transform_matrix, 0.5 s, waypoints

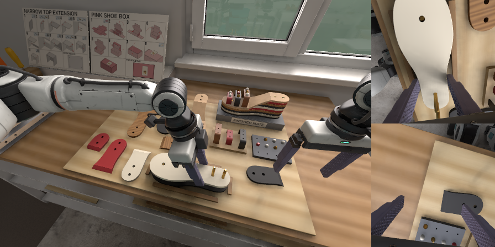R 430 -264 79, 0 0 -100, -7 100 0, 119. L 382 13 60, -2 -30 -96, 100 -6 0, 57. Base. Camera 150 15 479, 70 13 -70, 19 -98 0
right matrix: -0.998 -0.069 0.002 0.430 -0.069 0.998 0.002 -0.264 -0.002 0.002 -1.000 0.079; gripper: 0.119
left matrix: 0.055 0.998 -0.017 0.382 0.954 -0.057 -0.295 0.013 -0.296 0.000 -0.955 0.060; gripper: 0.057
base: 0.000 0.000 0.000

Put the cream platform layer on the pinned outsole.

right matrix: -0.998 -0.069 0.002 0.430 -0.069 0.998 0.002 -0.264 -0.002 0.002 -1.000 0.078
left matrix: 0.045 0.999 -0.012 0.382 0.952 -0.047 -0.301 0.013 -0.301 0.003 -0.954 0.032; gripper: 0.047
